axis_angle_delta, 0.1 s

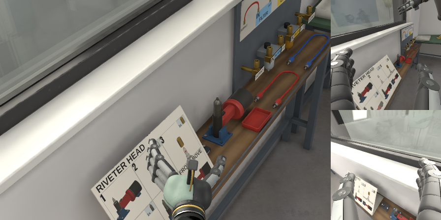R 544 -237 630, 88 37 -29, 38 -92 -1, 126, tips 0 -75 145, 23 74 147, 0 74 147, -23 74 147. L 463 329 485, 41 -91 -7, -90 -39 -21, 126, tips 0 76 145, 23 -74 147, 0 -74 147, -23 -74 147. Base. Camera 191 907 1127, 37 -69 -62, -91 -42 -8

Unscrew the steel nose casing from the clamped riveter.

right position: 0.2 0.4 0.0; rotation: -0.96 -0.28 0.08 0.2
left position: 0.2 0.4 -0.1; rotation: -0.94 -0.10 -0.32 0.2
base: 0.0 0.1 0.0
